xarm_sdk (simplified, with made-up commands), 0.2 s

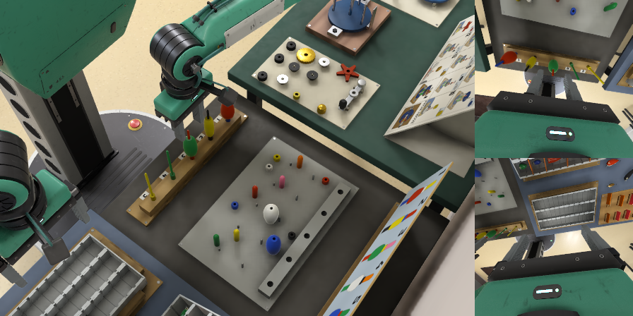R 451 -344 1063, 0 0 -100, 0 -100 0, 110. L 391 8 907, -1 0 -100, 0 -100 0, 43. Base. Camera 858 -423 1797, -33 41 -85, 79 61 -2
right.set_servo_cartesian([451.4, -343.7, 1063.1, -180.0, 0.1, 0.0])
right.set_gripper_position(850)
left.set_servo_cartesian([391.5, 7.5, 907.3, -179.8, 0.3, 0.0])
left.set_gripper_position(334)
base.move(0.0, 0.0, 0.0)

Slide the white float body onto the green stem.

right.set_servo_cartesian([451.6, -343.9, 1063.0, -180.0, 0.1, 0.0])
left.set_servo_cartesian([426.1, 5.7, 905.3, -179.8, 0.4, 0.1])
left.set_gripper_position(381)
base.move(-0.1, 0.0, 0.0)
